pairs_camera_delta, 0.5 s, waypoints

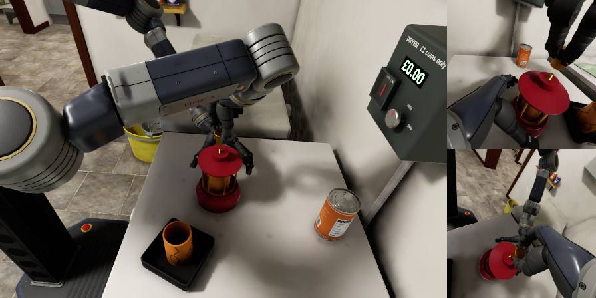R -5 -34 563, -4 75 66, -37 -63 69, 23, tips 16 29 124, 24 67 125, 6 67 124, -10 43 56, -22 41 51. L -7 53 679, -10 98 -15, -99 -10 4, 96, tips 15 25 115, 21 -119 116, 4 -119 117, -12 -120 113, -28 -115 94. Base. Camera 556, 5 -75 -66

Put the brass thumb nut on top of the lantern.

R: position x=+1 y=+6 z=+4 rotation rx=+0.8 ry=-14.3 rz=-12.5 grip=-15 thumb thumb_x=+2 thumb_y=+17 thumb_z=-5 index index_x=-1 index_y=-9 index_z=-2 middle middle_x=+0 middle_y=-7 middle_z=-2 ring ring_x=+0 ring_y=+0 ring_z=+0 little little_x=+1 little_y=-1 little_z=+1 | L: position x=-4 y=+40 z=+1 rotation rx=+0.0 ry=+0.0 rz=-0.1 thumb thumb_x=+0 thumb_y=-14 thumb_z=+8 index index_x=+0 index_y=+19 index_z=+10 middle middle_x=+0 middle_y=+19 middle_z=+8 ring ring_x=+0 ring_y=+19 ring_z=+8 little little_x=+1 little_y=+15 little_z=+11 | base forward=+0 left=+0 turn_left=+0.0
